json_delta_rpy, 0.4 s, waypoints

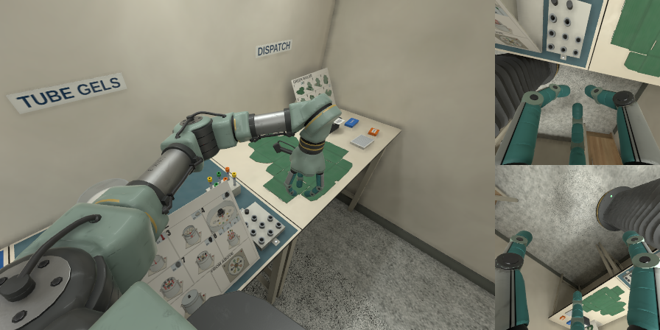R 309 -463 1344, 0 0 -100, 0 100 0, 142, tips 0 -82 147, 71 41 147, -71 41 147. L 530 138 1103, -1 0 -100, 89 47 0, 27, tips 0 22 147, 19 -11 147, -19 -11 146. Base. Head 33 40. Camera 96 43 1550, 64 41 -65, 54 -84 0

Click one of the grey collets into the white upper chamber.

{"right": {"position": {"x": -0.2, "y": 1.0, "z": 0.2}}, "left": {"position": {"x": 0.1, "y": 0.8, "z": -0.1}, "thumb": {"thumb_x": 0.0, "thumb_y": 0.2, "thumb_z": 0.1}, "index": {"index_x": 0.2, "index_y": -0.2, "index_z": 0.1}, "middle": {"middle_x": -0.5, "middle_y": -0.5, "middle_z": -0.2}}, "base": {"forward": 33.0, "left": -35.6, "turn_left": 12.9}}
